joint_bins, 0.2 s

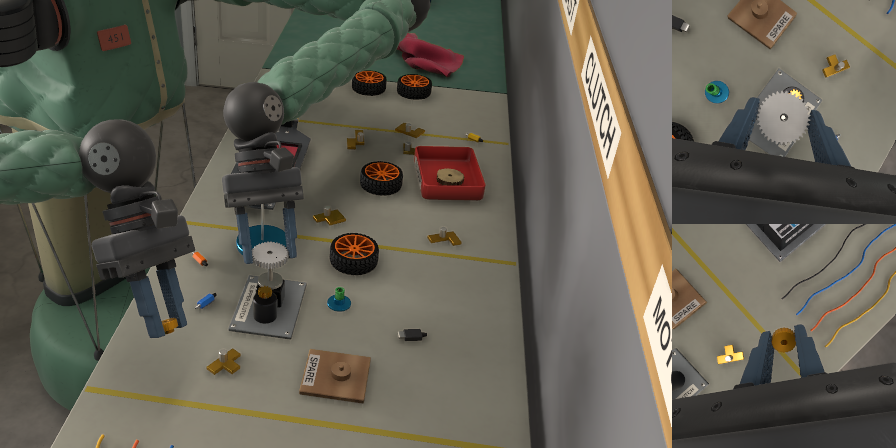R joints 84 68 -72 104 -117 82 -148, 842 -518 990, 52 -18 -84, -2 -98 20, 24. L joints 96 8 -93 93 -112 66 55, 796 -283 939, 45 -33 -83, -59 -81 0, 55. Torso joints 536. Camera 1422 -959 1646, -49 65 -58, 78 62 4

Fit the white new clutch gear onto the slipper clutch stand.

128 128 128 128 128 128 128 45 127 128 127 128 127 127 129 114 128
